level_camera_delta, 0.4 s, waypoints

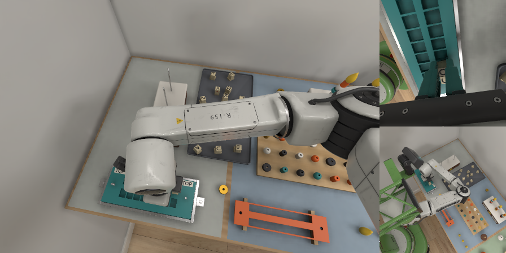R -63 504 62, -1 100 0, 18 0 98, 15. Base. Head 11 64. Camera 1351, 0 90 43, 100 0 0

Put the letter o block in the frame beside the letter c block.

R500504500500500500515 B500500500 E501500
